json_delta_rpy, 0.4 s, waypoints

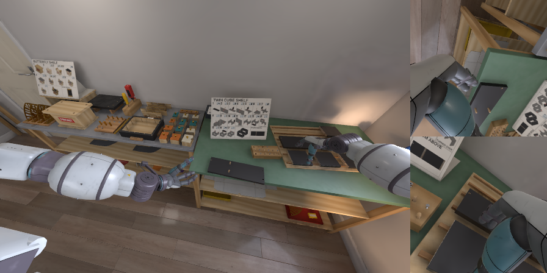R 757 -500 79, 0 0 -100, 100 10 0, 117, tips 22 -11 153, 30 127 154, 5 127 155. L 498 145 144, 74 -67 0, 0 0 100, 119, tips 22 13 152, 30 -129 154, 5 -130 154. Base. Camera 132 14 754, 70 12 -71, 17 -99 0

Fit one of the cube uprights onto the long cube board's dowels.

{"right": {"position": {"x": 3.1, "y": 1.0, "z": -47.2}, "grip": 0.99, "thumb": {"thumb_x": 0.2, "thumb_y": -0.5, "thumb_z": 0.1}, "index": {"index_x": 0.0, "index_y": 0.2, "index_z": 0.3}, "middle": {"middle_x": 0.0, "middle_y": -0.2, "middle_z": 0.0}}, "left": {"thumb": {"thumb_x": 0.0, "thumb_y": 0.1, "thumb_z": 0.0}, "index": {"index_x": 0.0, "index_y": -1.0, "index_z": -0.1}, "middle": {"middle_x": 0.1, "middle_y": 0.2, "middle_z": 0.4}}}
